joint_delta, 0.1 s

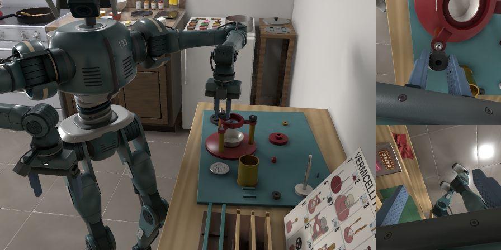R joints 109 68 -110 115 -85 86 -88, 404 -312 1014, 0 -1 -100, -72 -69 1, 96. L joints 93 65 -87 120 -86 94 2, 388 266 1029, 0 0 -100, 80 59 0, 25. Torso joints 431. Base. Camera 1151 -480 1608, -68 53 -50, 62 78 -1

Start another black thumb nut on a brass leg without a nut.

L478505490507472478501475 B500500500
